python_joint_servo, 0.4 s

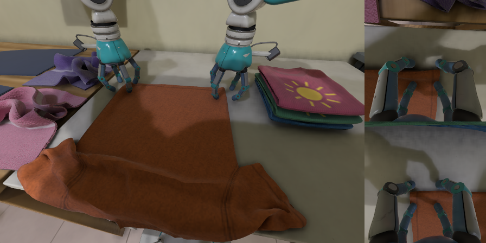R joints 77 21 -81 66 -99 76 103, 514 -60 17, 0 0 -100, -74 67 0, 55, tips 0 -34 124, 34 0 123, 0 34 123, -34 0 123. L joints 80 49 -96 84 -88 63 98, 507 249 17, -1 1 -100, 68 73 0, 55, tips 0 34 123, 34 0 123, 0 -34 123, -34 0 123. Torso joints 409. Base. Head 9 46. Camera 157 12 242, 69 10 -72, 15 -99 0
right.servo_j([1.346, 0.364, -1.408, 1.152, -1.720, 1.329, 1.795])
right.gripper.move(0.055)
right.move_thumb(0.000, -0.034, 0.124)
right.move_index(0.034, 0.000, 0.123)
right.move_middle(0.000, 0.034, 0.123)
right.move_ring(-0.034, 0.000, 0.123)
left.servo_j([1.396, 0.858, -1.684, 1.472, -1.538, 1.103, 1.708])
left.gripper.move(0.055)
left.move_thumb(0.000, 0.034, 0.123)
left.move_index(0.034, 0.000, 0.123)
left.move_middle(0.000, -0.034, 0.123)
left.move_ring(-0.034, 0.000, 0.123)
torso.move(0.409)
base.move(0.000, 0.000, 0.000)
head.move(0.151, 0.799)

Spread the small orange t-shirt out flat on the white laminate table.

right.servo_j([1.342, 0.364, -1.410, 1.150, -1.723, 1.325, 1.795])
right.move_thumb(0.000, -0.034, 0.123)
right.move_index(0.034, 0.000, 0.124)
left.servo_j([1.392, 0.855, -1.683, 1.468, -1.541, 1.101, 1.709])
left.move_thumb(0.000, 0.035, 0.123)
left.move_middle(0.000, -0.035, 0.123)
